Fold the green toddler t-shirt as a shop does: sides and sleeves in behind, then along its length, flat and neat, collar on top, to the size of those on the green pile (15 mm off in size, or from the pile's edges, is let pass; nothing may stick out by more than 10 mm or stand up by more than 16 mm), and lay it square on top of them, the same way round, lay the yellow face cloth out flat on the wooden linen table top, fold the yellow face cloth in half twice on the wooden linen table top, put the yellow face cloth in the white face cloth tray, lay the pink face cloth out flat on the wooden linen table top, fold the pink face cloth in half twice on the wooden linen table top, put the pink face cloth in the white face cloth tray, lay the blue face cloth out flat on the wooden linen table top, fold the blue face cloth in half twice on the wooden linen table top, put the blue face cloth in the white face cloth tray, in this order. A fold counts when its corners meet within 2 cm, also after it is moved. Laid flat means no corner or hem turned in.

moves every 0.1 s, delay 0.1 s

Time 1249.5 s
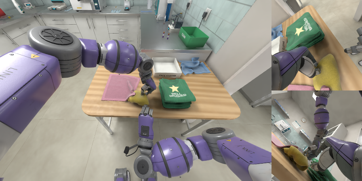C551 R508608304526543587491412546017t515524625i516570625m506543575r490540566e570590263 L507612335459591494410459488000t516462624i516444625m507455563r490457556e444528305 E500552

L498489500501501497500
L497489500501500497500
L497488500500500497500e490491499
L497488500500500496500
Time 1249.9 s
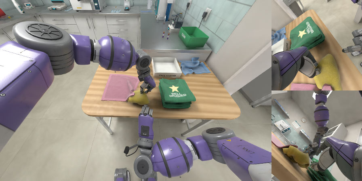C551 R508608304526543587491412546017t515524625i516570625m506543575r490540566e570590263 L506609335463593496408463488000t516462624i516444625m507455563r490457556e441527304 E500552

L496488500500501496500
L495488500500501496500
L494488500500501496500
L493488500500501495500
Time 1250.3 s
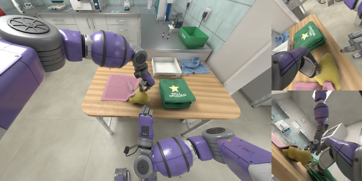C551 R508608304526543587491412546017t515524625i516570625m506543575r490540566e570590263 L505604335468595496406468489000t516462624i516444625m507455563r490457556e436524304 E500552

L493488500501501495500
L492488500501501495500
L491489500500501495500
L491489500500501495500
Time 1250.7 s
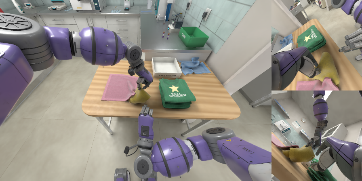C551 R508608304526543587491412546017t515524625i516570625m506543575r490540566e570590263 L502599335475597497404475490000t516462624i516444625m507455563r490457556e429522303 E500552

L492490500500501495500
L492490499500501495500
L493491500500501495500e485498495
L493492500500501495500e488497496
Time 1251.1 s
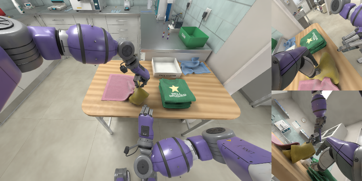C551 R508608304526543587491412546017t515524625i516570625m506543575r490540566e570590263 L499595335482598498402482491000t516462624i516444625m507455563r490457556e422522301 E500552

L494493500500501496500e489499496
L494493500501501496500
L494493499500501496500
L494494500500501496500
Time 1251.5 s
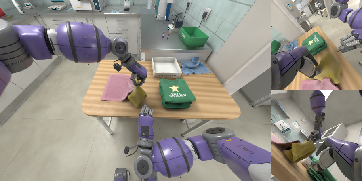C551 R508607304526543587491412546017t515524625i516570625m506543575r490540566e570590263 L496591335488599499401488492000t516462623i516444625m507455563r490457556e417522299 E500552

L495495500500500496500
L495495500500500496500
L495495500500501496500
L496496500500501496500
